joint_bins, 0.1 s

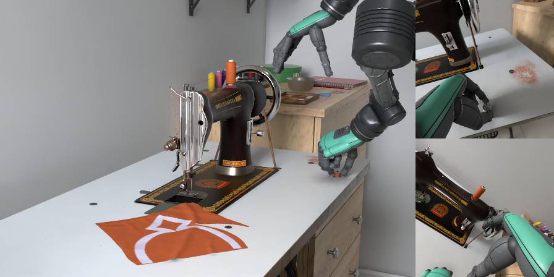R joints 122 14 -76 93 68 -98 75, 546 56 243, 0 0 -100, 100 0 0, 96, tips 15 -12 123, 21 106 124, 4 106 125, -13 107 122, -28 104 102. L joints -48 139 50 136 35 -54 134, 465 27 16, 6 -42 -91, -99 -11 -1, 6, tips 15 -31 124, 16 -59 125, 6 -43 72, -10 -40 64, -21 -39 57. Torso joints 122. Camera 126 1478 399, 41 -89 -21, -91 -42 1

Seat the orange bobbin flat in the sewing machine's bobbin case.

128 128 128 128 128 128 128 255 128 128 128 128 128 128 128 128 128 128 128 128 128 128 128 128 128 128 128 128 128 128 0 128 129 128 127 127 129 128 128 127 128 128 127 128 127 127 128
